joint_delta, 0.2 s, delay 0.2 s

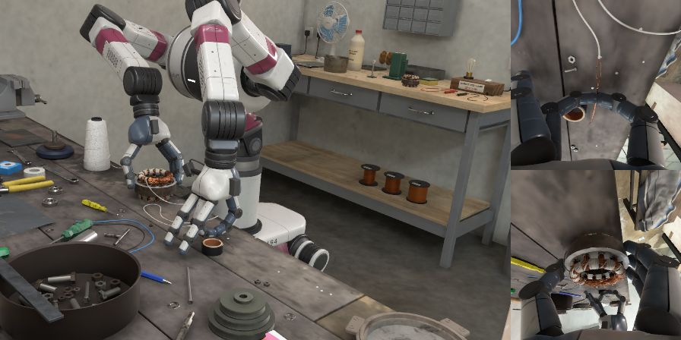R joints 125 -13 69 79 109 46 102, 525 255 888, 11 41 -91, -97 26 0, 90, tips 0 -53 145, 23 48 147, 0 54 147, -23 52 147. L joints 142 7 -43 89 43 -49 -62, 561 525 860, 3 1 -100, -100 -1 -3, 0, tips 0 9 128, 23 -93 137, 0 -5 130, -23 -94 136. Torso joints 124. Camera 1204 1275 1321, -67 -68 -31, -73 68 8

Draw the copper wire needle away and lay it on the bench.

R498500500498500500498485t500518500i500490500m500491501r500490501 L520492488498485477510500t500498499i500508505m500505497r500505503
